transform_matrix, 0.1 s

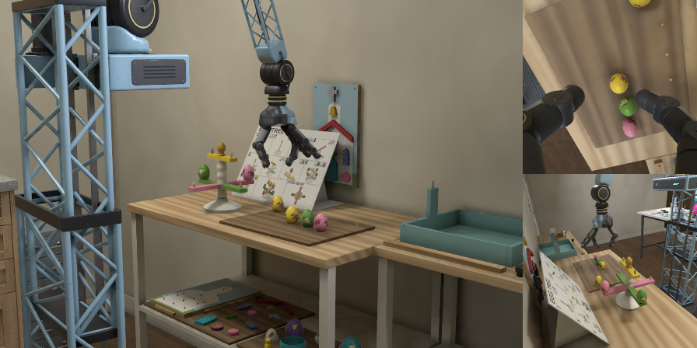R 670 189 207, 1 0 -100, 97 -26 1, 55, tips 0 -40 176, 30 121 160, 0 38 178, -30 125 157. Camera -668 -1558 527, 58 80 -16, 81 -59 -1
matrix: 0.256 0.967 0.009 0.670 0.967 -0.256 0.004 0.189 0.006 0.007 -1.000 0.207; gripper: 0.055; thumb: 0.000 -0.040 0.176; index: 0.030 0.121 0.160; middle: 0.000 0.038 0.178; ring: -0.030 0.125 0.157

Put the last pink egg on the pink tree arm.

matrix: 0.258 0.966 0.009 0.673 0.966 -0.258 0.003 0.138 0.005 0.008 -1.000 0.184; index: 0.030 0.125 0.156; ring: -0.030 0.124 0.157
